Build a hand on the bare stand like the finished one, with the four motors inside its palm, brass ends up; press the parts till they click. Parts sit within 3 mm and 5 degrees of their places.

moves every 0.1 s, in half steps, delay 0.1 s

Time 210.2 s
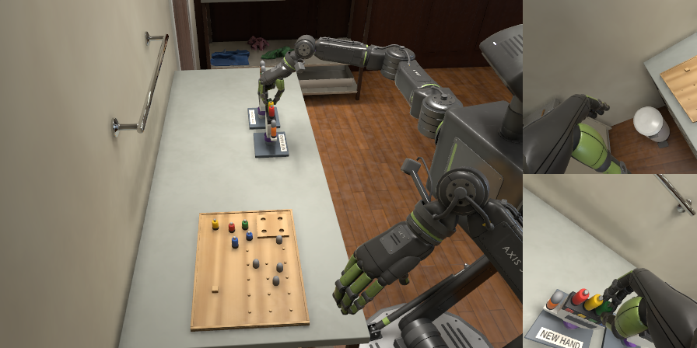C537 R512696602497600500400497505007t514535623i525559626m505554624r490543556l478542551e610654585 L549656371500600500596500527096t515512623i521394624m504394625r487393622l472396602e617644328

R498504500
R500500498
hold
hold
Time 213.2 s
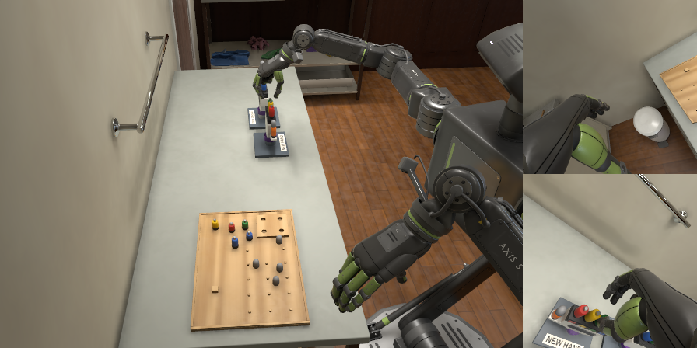C537 R510685594499600500400499505030t515524625i524569625m506569625r490540566l478539559e607653584 L548656372500600500596500527096t515512623i521394624m504394625r487393622l472396602e617644328

R478488388
R478498388500500498500
R476502389
R478508388
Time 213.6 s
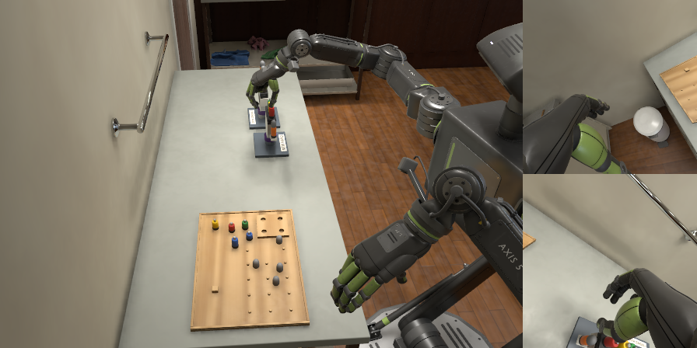C537 R505682571500600500400500505031t515524625i524570625m506570625r490540566l478539559e602653584 L548656371500600500596500527096t515512623i521394624m504394625r487393622l472396602e617644328

R478510388500500500500
R478512388
R478516388
R478518390
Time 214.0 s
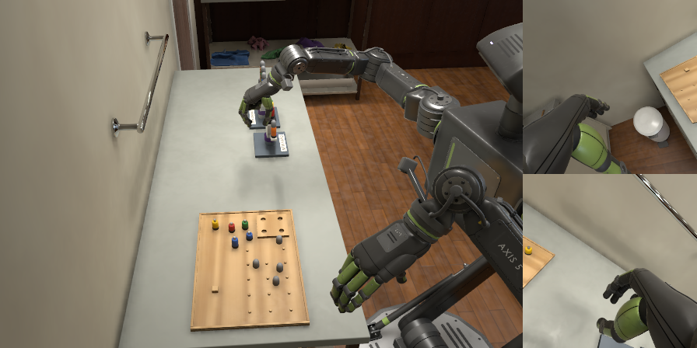C537 R500685547500600500400500505031t515524625i524570625m506570625r490540566l478539559e590654580 L548656371501600500596500527096t515512623i521394624m504394625r487393622l472396602e617644328

R478522390e429504464 Le500502500
R480524390501500498500
R481524391
R481528393
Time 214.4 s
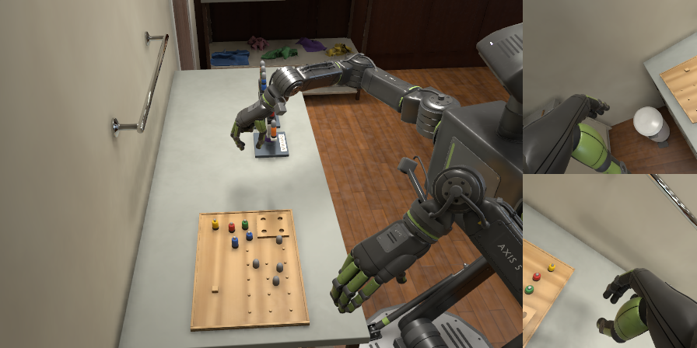C537 R495690523501600501400501505031t515524625i524570625m506570625r490540566l478539559e575655573 L548656371500600500596500527096t515512623i521394624m504394625r487393622l472396602e617645328

R479530394
R480534396
R480540398e438510433
R480544398
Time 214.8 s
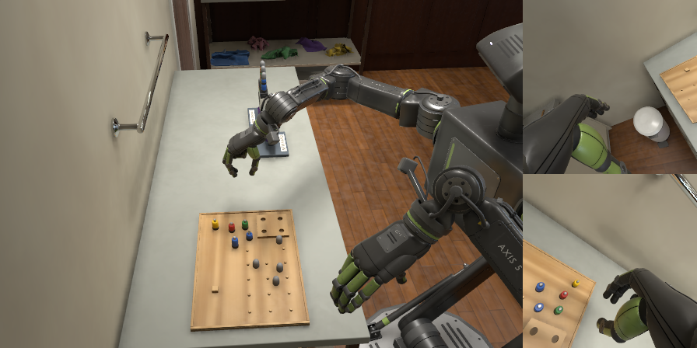C537 R490697500502600501400501505031t515524625i524570625m506570625r490540566l478539559e560658560 L548656371501600500596500527096t515512623i521394624m504394625r487393622l472396602e617644328

R479548402500500500500
R483558409
R484566422
R490566443
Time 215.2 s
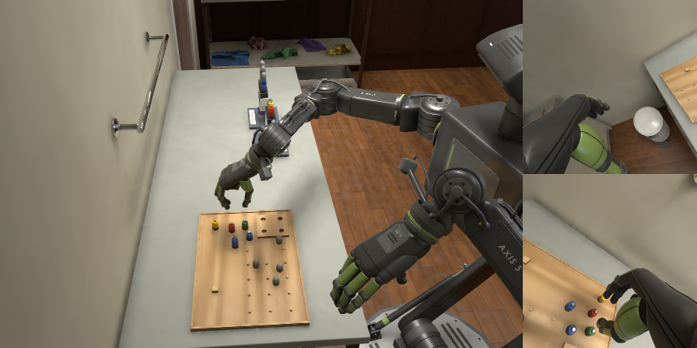C537 R486710477502600502400502505031t515524625i524570625m506570625r490540566l478539559e547664541 L548656371500600500596500527096t515512623i521394624m504394625r487393622l472396602e617645328

R497558472
R500538492
hold
hold
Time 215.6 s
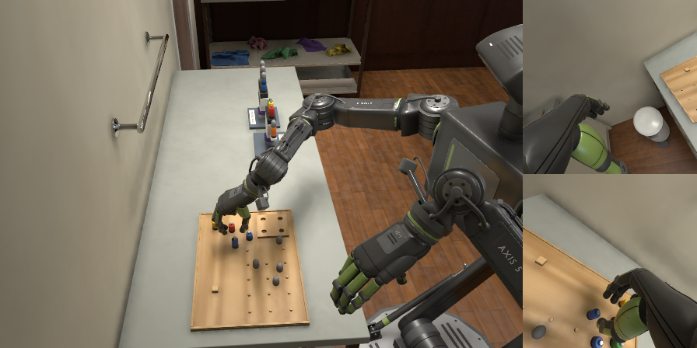C537 R484721471502600502400502505031t515524625i524570625m506570625r490540566l478539559e546669537 L548656371500600500596500527096t515512623i521394624m504394625r487393622l472396602e617645328

hold
R502498501
R502504501
R503516503500500502500
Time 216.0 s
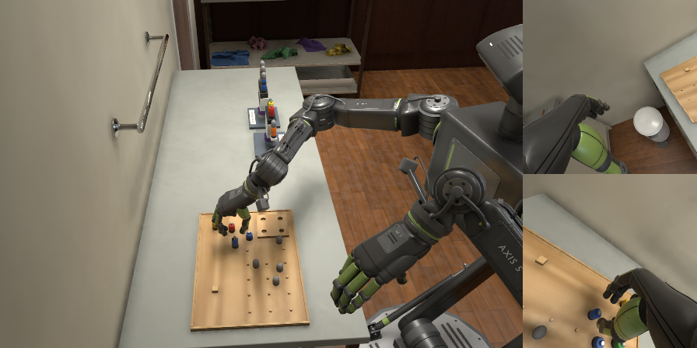C537 R485721471502600501400502505031t515524625i524570625m506570625r490540566l478539559e546669537 L548656371500600500596500527096t515512623i521394624m504394625r487393622l472396602e617645328

R503524505
R505530503499500502500e502506501
R502530501e502508500
R502524500
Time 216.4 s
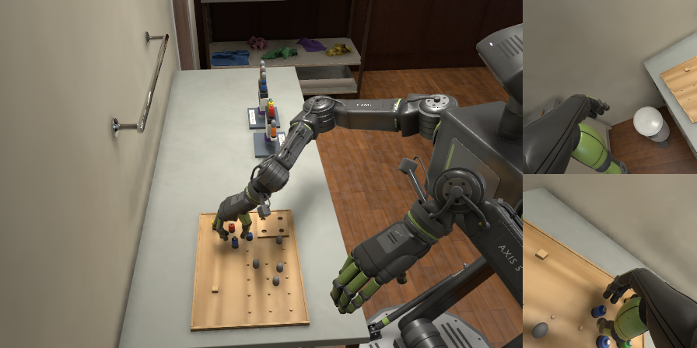C537 R485727472500600501400500505031t515524625i524570625m506570625r490540566l478539559e547670538 L548656371500600500596500527096t515512623i521394624m504394625r487393622l472396602e617645328

R502516500
R500508502
hold
R502500501
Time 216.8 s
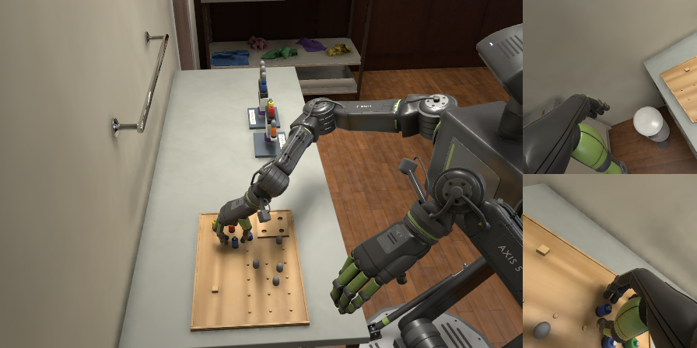C537 R485731472500600501400500505031t515524625i524570625m506570625r490540566l478539559e547672537 L548656371501600500596499527096t515512623i521394624m504394625r487393622l472396602e617645328

Rt500506500i500495500m500496500
hold
Rt500506500i500495500m500496500
Rt500505500i500495500m500496500
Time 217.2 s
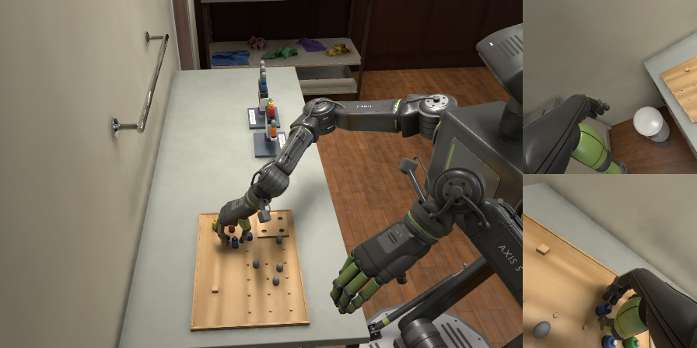C537 R485731472500600501400500505023t515528625i524566625m506566625r490540566l478539559e547672537 L548656371500600500596500527096t515512623i521394624m504394625r487393622l472396602e617645328

Rt500505500i500495500m501496500
Rt500505500i500495500m501496500
Rt500505500i500495500m500496500
Rt500500499i500500499m500495500
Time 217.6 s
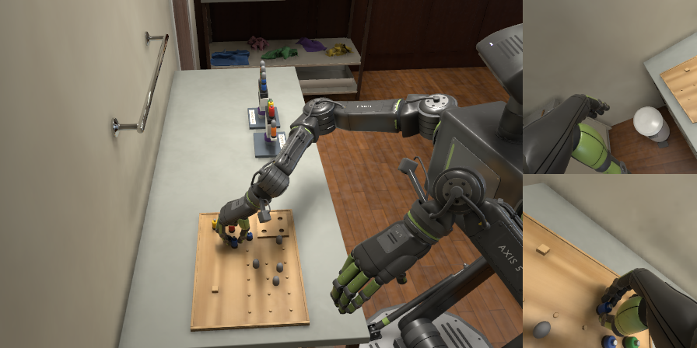C537 R485731472500600501400500505013t515533625i524561626m507562625r490540566l478539559e547672537 L548656371500600500596500527096t515512623i521394624m504394625r487393622l472396602e617645328

Ri499500499m500495500
Rt501504499i499497499m500500499
Rt501513497i499493499m500498498r500500499
Rt502519494i499491498m499496497r500500497l501501497
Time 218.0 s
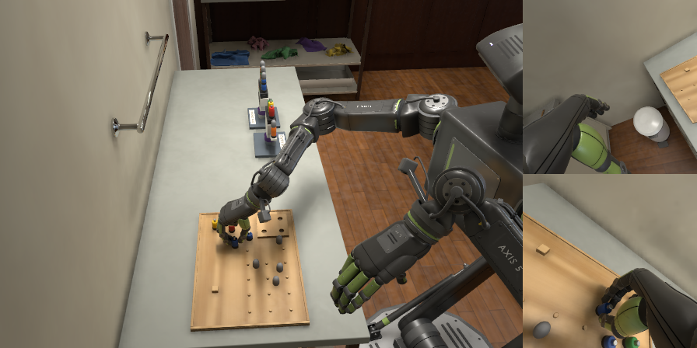C537 R485731472500600501400500505012t515533625i524560625m507560625r490540566l478539559e547672537 L548656371500600500596500527096t515512623i521394624m504394625r487393622l472396602e617645328

Rt502518494i499491497m499494497
Ri498490497r500500497
Rm500493497r500500497l501501498
Ri498489497l500500498
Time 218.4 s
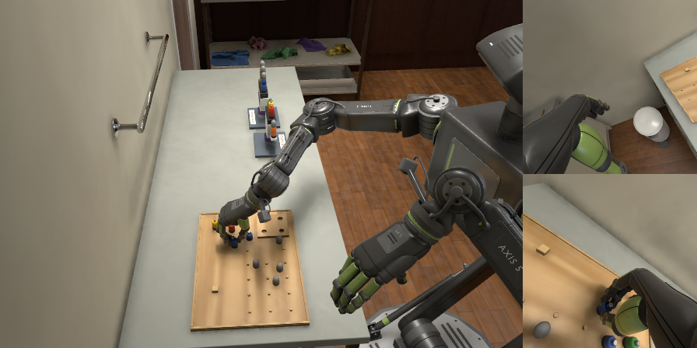C537 R485731472500600501400500505010t514535624i524561626m506560624r490540562l479540556e547672537 L548656371500600500596500527096t515512623i521394624m504394625r487393622l472396602e617645328

Rt503517495i498489496r500500497l500500498
Rr500500497l500500498
Rt504518494i497489496l500501498
Rr500501498l500501498
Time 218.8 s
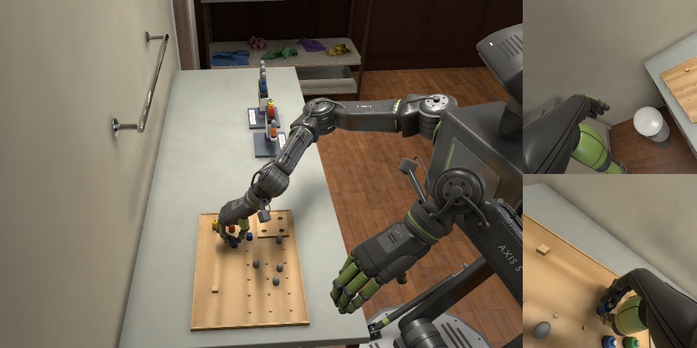C537 R485731472500600501400500505009t513535624i525560626m506559624r490540559l479540554e547672537 L548656371500600500596500527096t515512623i521394624m504394625r487393622l472396602e617645328

R503500503t504519493i497489496r500501498l500501498
Ri498488496
Rr500501499l500501499
Rt505520493m499492497
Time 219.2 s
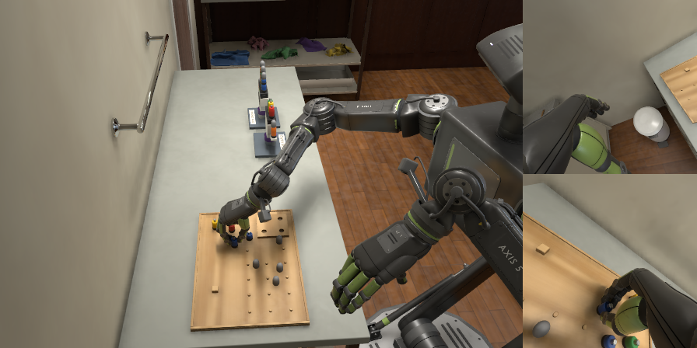C537 R485731472500600501400500505009t514535624i524560626m506559624r490541557l478541551e547672538 L548656371500600500596500527096t515512623i521394624m504394625r487393622l472396602e617645328

Ri497487495r499501499
R500490502t505520492r499501499
R501476506t505521492i496486495m500493497r499501499
R505458519r500501499
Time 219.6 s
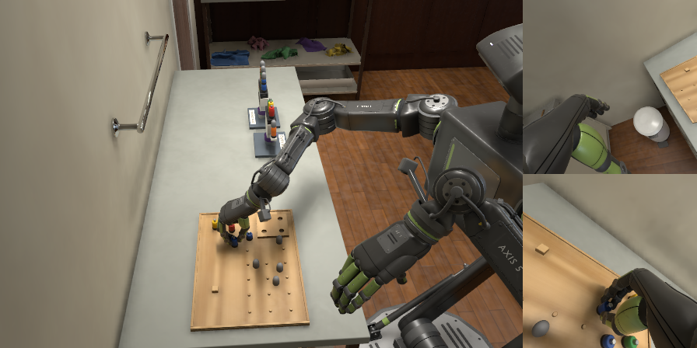C537 R485730472500600501400500505009t514536624i525560626m505558624r490542556l478542551e547672538 L548656371500600500596500527096t515512623i521394624m504394625r487393622l472396602e617645328

R511446545
R515440568
R520438586
R522442594
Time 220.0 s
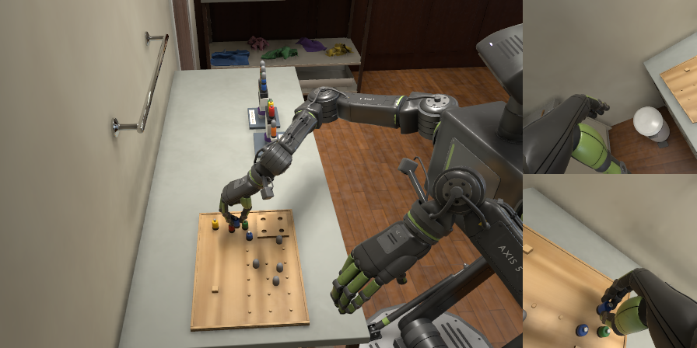C537 R488717486500600501400500505009t515536624i523561626m505558624r490543556l478542551e553666550 L548656371500600500596500527096t515512623i521394624m504394625r487393622l472396602e617645328

R521444598e554464573
R521448598t503521492i498484494
R523450597
R523452599
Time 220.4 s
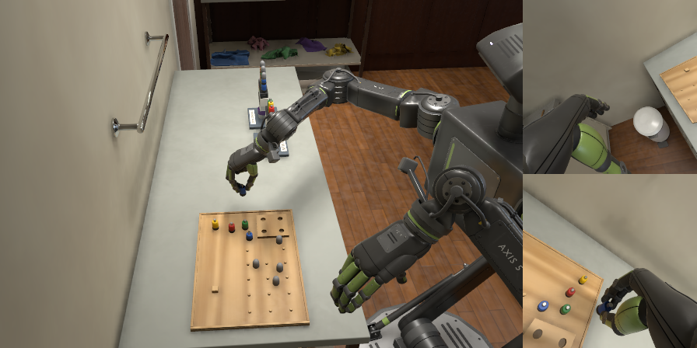C537 R491707504500600501400500505009t514536624i524560626m506558624r490543556l478542551e562661562 L548656371500600500596500527096t515512623i521394624m504394625r487393622l472396602e617644328

R521452600
R521454600
R524456601
R524456601
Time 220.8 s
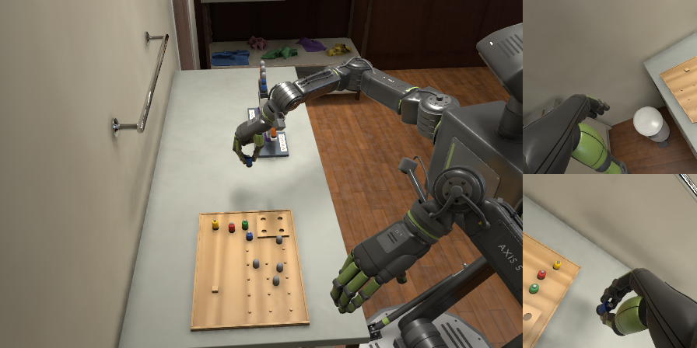C537 R496698526500600501400500505008t514536624i525560626m506559624r490543556l478542551e576657573 L548656371501600500596500527096t515512623i521394624m504394625r487393622l472396602e617645328

R524458601
R522460602
R522462604
R524464603t505520493i496484494m500494498
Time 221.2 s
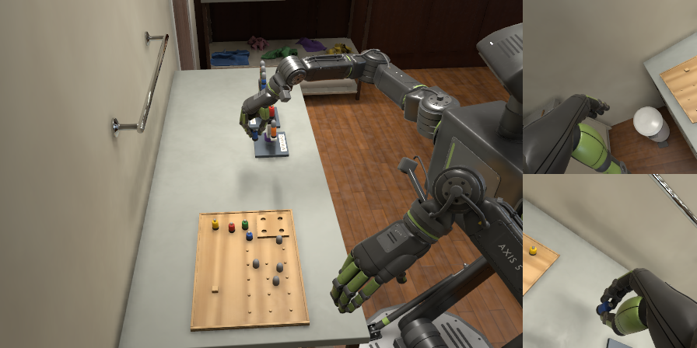C537 R500689548500600500400500505008t514536624i525560626m506559624r490543556l478542551e590654580 L548656371501600500596500527096t515512623i521394624m504394625r487393622l472396602e617645328

R524464603
R524466603
R525468605
R525472605500500500500e525504508
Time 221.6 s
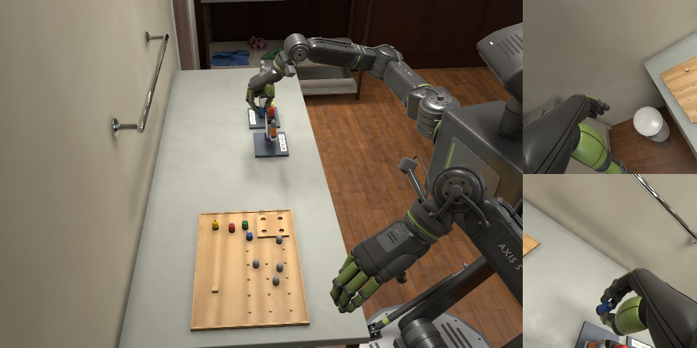C537 R504682571500600500400500505008t514535624i525560626m506558625r490543556l478542551e600653583 L548656372501600500596500527096t515512623i521394624m504394625r487393622l472396602e617645328

R523476606e515506502
R523484608500500502500t506521492i496484493
R523494608
R522516594
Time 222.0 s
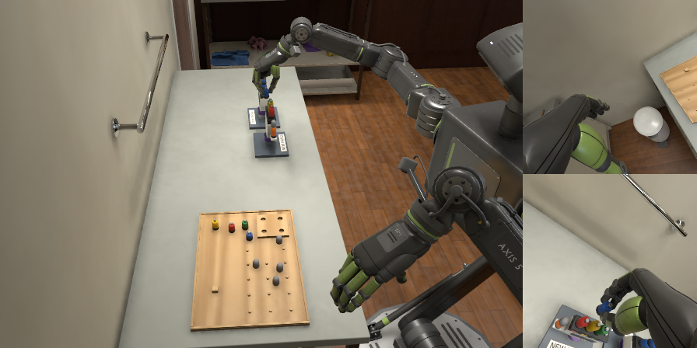C537 R509679594500600500400500505009t514535624i524560626m506558625r490543556l478542551e604653584 L548656372500600500596500527096t515512623i521394624m504394625r487393622l472396602e617644328

R516544570
R511560543
R506556517500500500500
R502538501
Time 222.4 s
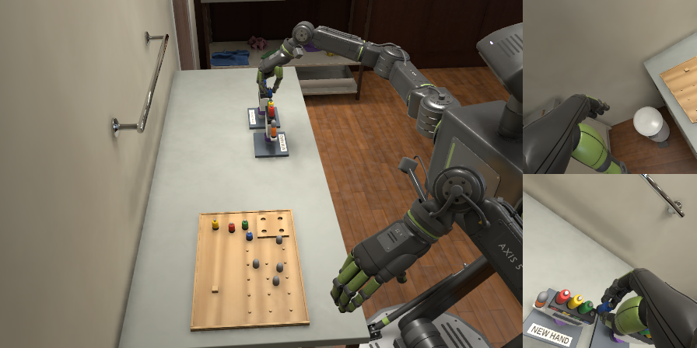C537 R512690608500600499400500505009t515535624i524560626m506558625r490543556l478542551e606653584 L548656372500600500596500527096t515512623i521394624m504394625r487393622l472396602e617645328

R501516498
hold
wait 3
R499496496
R499496494
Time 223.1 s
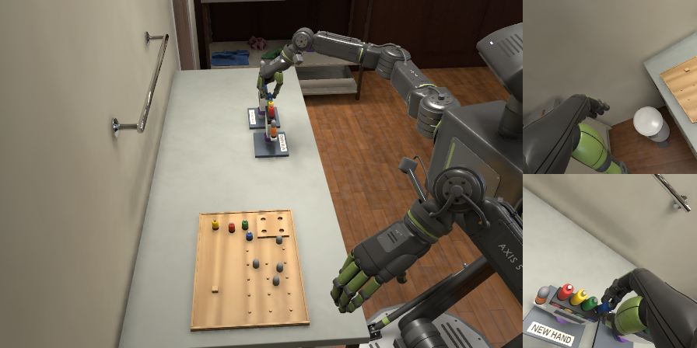C537 R512692608500600499400500505009t515535624i524560626m506558625r490543556l478542551e607653584 L548656371500600500596500527096t515512623i521394624m504394625r487393622l472396602e617645328

hold
R501496498
hold
hold
R502502500
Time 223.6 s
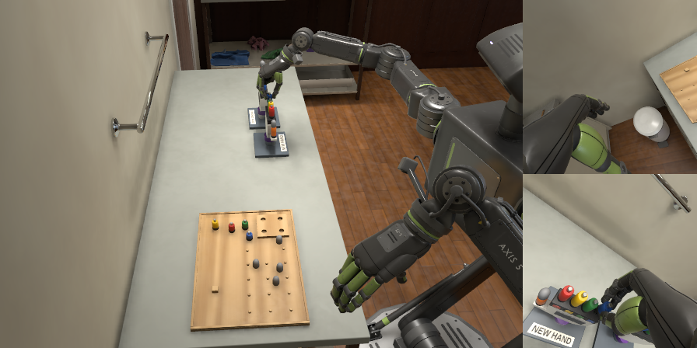C537 R512692607500600499400500505009t515535624i524560626m506558625r490543556l478542551e607653584 L548656371500600500596500527096t515512623i521394624m504394625r487393622l472396602e617645328

R502508500499500502500
R502510500
R502508500
R501508498
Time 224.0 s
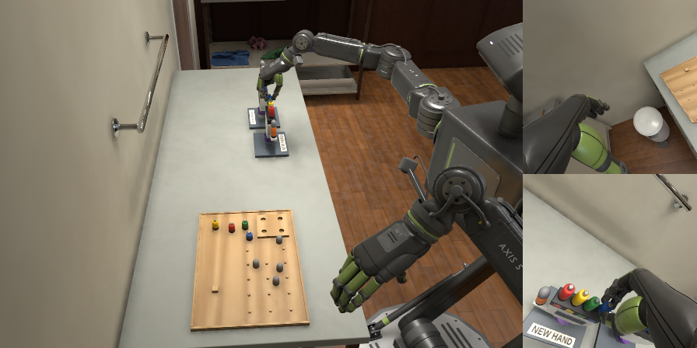C537 R512694608499600499400499505009t515535624i524560626m506558625r490543556l478542551e607653584 L548656372500600500596500527096t515512623i521394624m504394625r487393622l472396602e617645328

R501508498t504520492i497483493m500495498
R501508498
R502506500
R502502500
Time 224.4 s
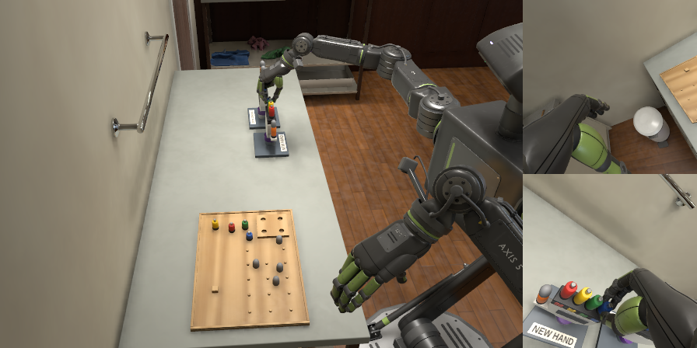C537 R512696607499600499400499505009t514535624i524560626m506558625r490543556l478542551e608653584 L548656371500600500596500527096t515512623i521394624m504394625r487393622l472396602e617645328

hold
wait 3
R502500500
hold
hold
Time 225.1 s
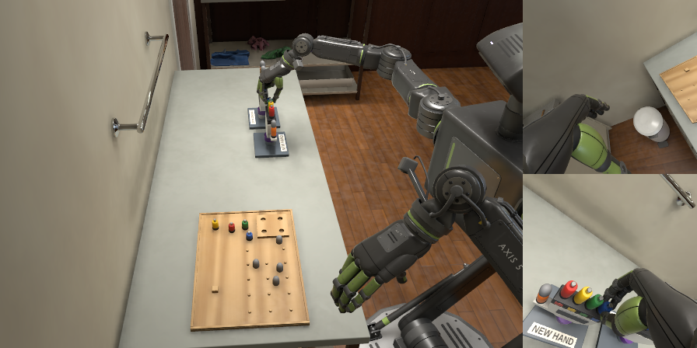C537 R512697608498600499400498505009t514535624i524560625m506558625r490543556l478542551e608653584 L548656371500600500596500527096t515512623i521394624m504394625r487393622l472396602e617645328

R502506500t506524491i496482492m500494497
R502514501t506525490i496481492m500493497
R504520501
R505524503
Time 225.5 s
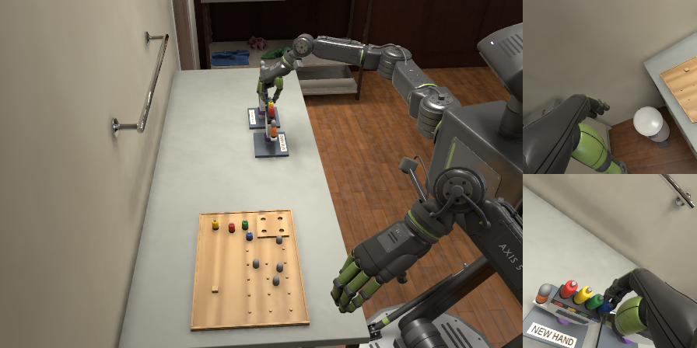C537 R512697608498600499400498505008t514535624i524559625m506558624r490543556l478542551e608653585 L548656371500600500596500527096t515512623i521394624m504394625r487393622l472396602e617644328

R505530505
R505534505t504527488i498486495m500490495
R505536505
R503534505
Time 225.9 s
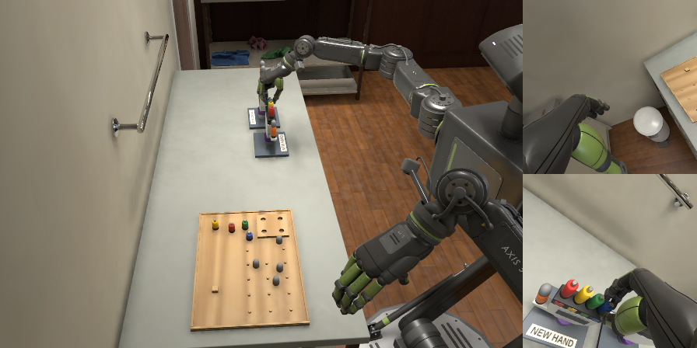C537 R512698608496600499400496505008t514536624i524560625m506558624r490543556l478542551e608653585 L549656371500600500596500527096t515512623i521394624m504394625r487393622l472396602e617644328

R501524504
R500516500
R498508500
R498502499
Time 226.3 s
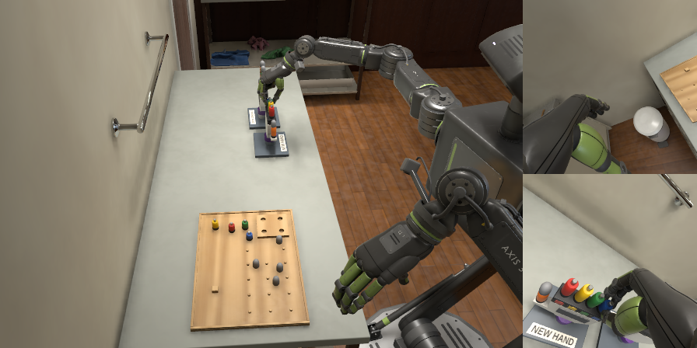C537 R512698608497600499400497506007t514538623i526561626m506559624r490543556l478542551e608653585 L549656371500600500596500527096t515512623i521394624m504394625r487393622l472396602e617645328

R500502498
hold
hold
R500498498
R499494496
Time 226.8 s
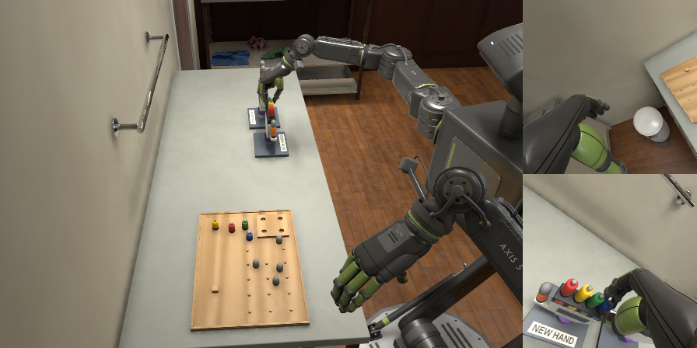C537 R512697608498600499400498505007t514537623i526561626m506559625r490543556l478542551e608653585 L548656371500600500596500527096t515512623i521394624m504394625r487393622l472396602e617644328

hold
hold
hold
Rt503519493i496488496m500492496
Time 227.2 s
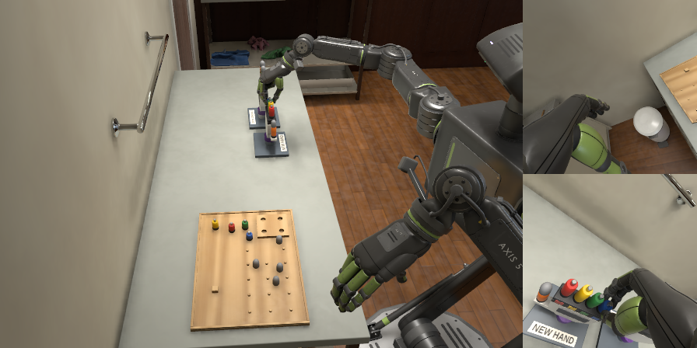C537 R512697608499600499400499505008t514537623i526561626m506559625r490543556l478542551e608653585 L548656372500600500596500527096t515512623i521394624m504394625r487393622l472396602e617644328

Rt501507498i499496499m500497499
Rt500499500i500501500m500501500
Rt500497500i501503500m500503500
R500496498t500496500i500505500m500505500
Rt501490500i500509499m500511500r500500503l501498503
Rt501489500i498506499m500509500r500499503l500499503
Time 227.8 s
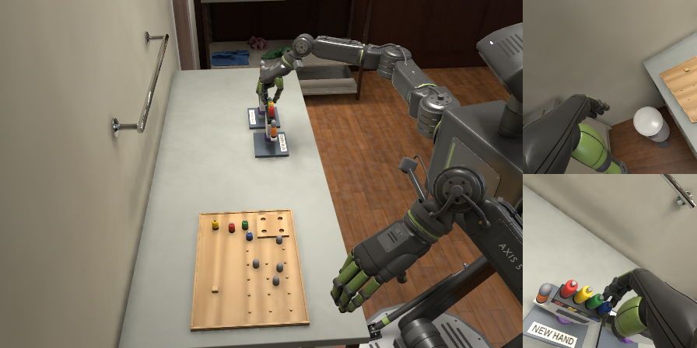C537 R512697608498600499400499505016t514532624i526565626m506563625r490543556l478542551e608653585 L548656371500600500596500527096t515512623i521394624m504394625r487393622l472396602e617645328

Rt501493500i498503499m500505500r500498507l501498505
Rt500498500i498500500r500499503l500499503
Rm500499500
Rr500500502l500500502
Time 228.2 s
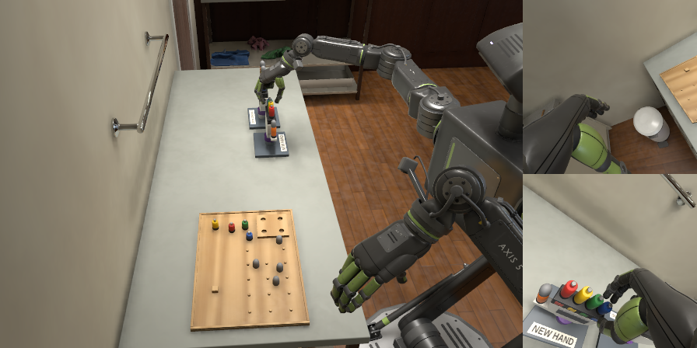C537 R512697608499600499400499505030t515525624i524570625m506569625r490541561l478540556e608653584 L548656371500600500596500527096t515512623i521394624m504394625r487393622l472396602e617645328

Ri500499500
hold
Rr500500502l500500502
Rr500500502
R501494498r500500502
R501482498l501500501
R501468496r500499501
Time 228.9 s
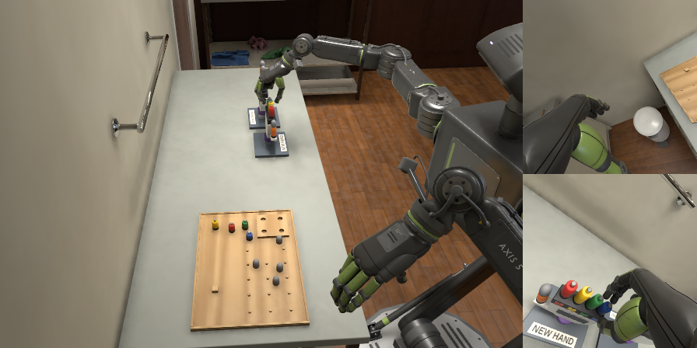C537 R512697608499600499400499505029t515525624i524569625m506569625r490541565l478540559e608653584 L548656372500600500596500527096t515512623i521394624m504394625r487393622l472396602e617645328

R498450484500496500500
R494440467500492500500t500499500i500501500m500501500
R486450437502484500500
R479468410502476500500
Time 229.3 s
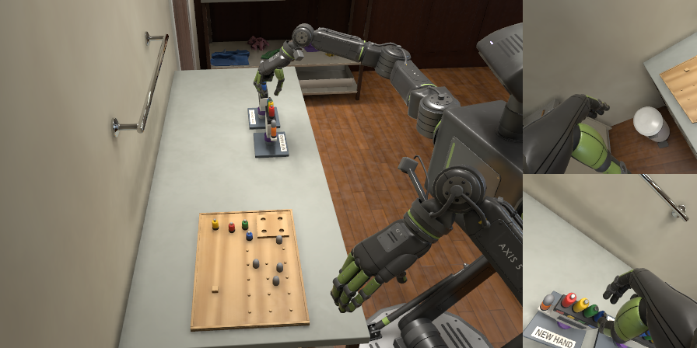C537 R511686603499600499400499501030t515524624i524569625m506569625r490540566l479540560e607653584 L548656372500600500596500527096t515512623i521394624m504394625r487393622l472396602e617645328

R474486397500472500500
R473498393500472500500
R473506395500474500500
R475512395500474500500
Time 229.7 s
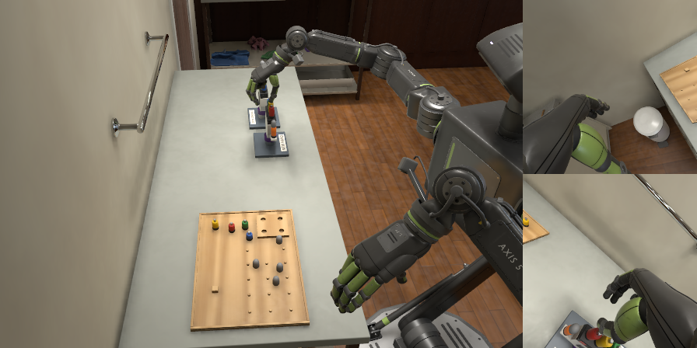C537 R505685581499600499402499481031t515524624i524570625m506570625r490540566l479540560e603653584 L548656371501600500596500527096t515512623i521394624m504394625r487393622l472396602e617645328

R475516395500472498500
R475518395500472498500
R476520397500474500500
R476524397500474500500
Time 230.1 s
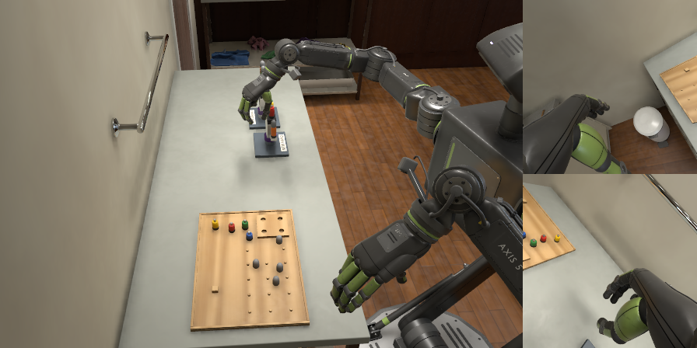C537 R500689559500600499408500462031t515524624i524570625m506570625r490540566l479540560e595653582 L548656371501600500596500527096t515512623i521394624m504394625r487393622l472396602e617644328

R476524399500474500500
R476526397500474500500
R476528399500474502500e446504475 Le502500500
R476530399500474502500e443504471
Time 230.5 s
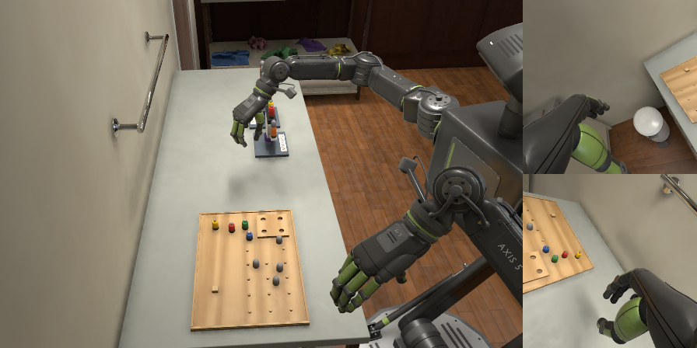C537 R494695537501600500417501444031t515524624i524570625m506570625r490540566l479540560e585655578 L548656371501600500596500527096t515512623i521394624m504394625r487393622l472396602e617644328

R477528401500474500500e442506467
R479534402500474500500
R477534403500474502500
R478538405502476500500
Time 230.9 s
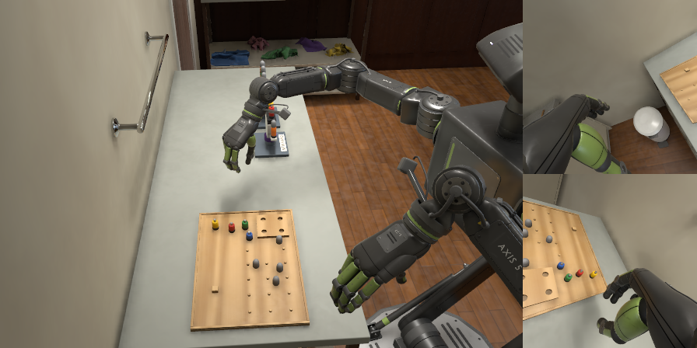C537 R489702516501600500429501429031t515524624i524570625m506570625r490540566l479540560e572657571 L548656371501600500596500527096t515512623i521394624m504394625r487393622l472396602e617644328

R478542405500476500500
R478544406500476502500
R480548414500478502500
R483550426500480502500e455520443
